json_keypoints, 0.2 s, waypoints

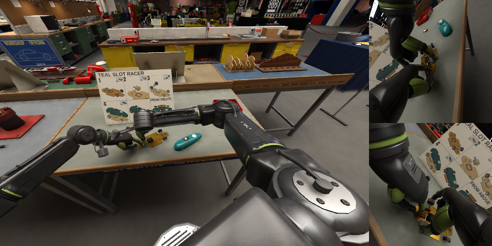R 543 -62 42, 1 0 -100, 100 2 1, 51, tips 15 2 125, 16 92 126, 6 43 64, -9 41 57, -21 40 52. L 535 17 11, 2 0 -100, -28 96 -1, 0, tips 33 -78 94, 29 -109 122, 6 -41 64, -10 -38 58, -22 -38 54. Base. Head -30 43. Camera 92 -43 529, 63 -37 -69, -50 -86 0
{"right": {"points": [542.3, -62.0, 162.4, 507.8, -62.5, 42.2, 578.5, -61.1, 42.7], "thumb": [15.5, 2.2, 125.0], "index": [15.8, 92.4, 126.2], "middle": [6.0, 43.4, 64.4], "ring": [-9.4, 40.7, 57.4], "little": [-21.3, 40.5, 52.2]}, "left": {"points": [532.9, 17.4, 131.2, 532.2, 26.8, 11.2, 537.9, 7.6, 11.3], "thumb": [32.9, -78.4, 94.4], "index": [28.6, -109.4, 122.1], "middle": [5.7, -40.6, 63.5], "ring": [-10.0, -37.9, 58.4], "little": [-22.0, -37.5, 54.4]}, "base": [0.0, 0.0, 0.000], "head": [-0.528, 0.756]}

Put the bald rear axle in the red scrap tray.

{"right": {"points": [542.9, -61.0, 166.3, 515.8, -61.4, 46.1, 571.5, -60.2, 46.5], "thumb": [17.3, 38.3, 120.9], "index": [18.0, 57.2, 123.0], "middle": [6.0, 44.4, 62.4], "ring": [-10.4, 41.7, 56.4], "little": [-21.0, 40.6, 51.8]}, "left": {"points": [533.0, 17.6, 116.6, 530.7, 34.0, -2.6, 536.4, 14.9, -3.7], "thumb": [33.0, -78.8, 94.9], "index": [24.7, -86.5, 127.1], "middle": [5.8, -40.6, 63.4], "ring": [-10.0, -37.9, 58.2], "little": [-21.9, -36.9, 55.2]}, "base": [0.0, 0.1, 0.000]}
